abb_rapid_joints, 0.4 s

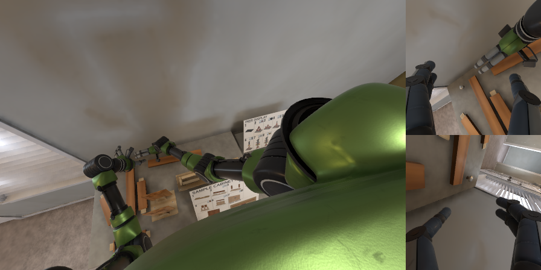R joints -25 23 51 8 -44 -65, 617 141 173, 31 84 -45, -25 53 81, 80, tips 0 -49 146, 12 48 147, -12 48 147. L joints 2 -1 114 29 -104 31, 553 166 326, 69 -11 -72, -62 -60 -51, 126, tips 0 75 145, 12 -74 147, -12 -74 147. Torso joints 816. Base. Camera 96 -36 1046, 45 -25 -86, -48 -88 0
T_ROB_R: MoveAbsJ [-25.5,22.6,50.7,8.4,-44.3,-64.6], vmax, fine, tool0;
T_ROB_R: g_MoveTo 79.6;
T_ROB_R: Set_thumb [0.0,-48.9,145.7];
T_ROB_R: Set_index [11.5,47.8,146.9];
T_ROB_R: Set_middle [-11.5,47.8,146.9];
T_ROB_L: MoveAbsJ [2.3,-1.1,114.3,29.3,-104.0,31.0], vmax, fine, tool0;
T_ROB_L: g_MoveTo 126.1;
T_ROB_L: Set_thumb [0.0,75.2,145.4];
T_ROB_L: Set_index [11.5,-74.0,146.6];
T_ROB_L: Set_middle [-11.5,-74.0,146.6];
Set_torso [816.1];
Set_base [0.0,0.0,0.0];

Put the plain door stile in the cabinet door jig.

T_ROB_R: MoveAbsJ [-25.6,22.7,50.6,8.3,-44.2,-64.3], vmax, fine, tool0;
T_ROB_R: g_MoveTo 79.9;
T_ROB_R: Set_thumb [0.0,-48.7,146.0];
T_ROB_R: Set_index [11.5,48.1,146.9];
T_ROB_R: Set_middle [-11.5,48.1,146.9];
T_ROB_L: MoveAbsJ [2.4,-1.2,114.3,29.4,-104.0,30.8], vmax, fine, tool0;
T_ROB_L: Set_index [11.5,-74.1,146.5];
T_ROB_L: Set_middle [-11.5,-74.1,146.5];
Set_base [9.0,-22.8,0.2];
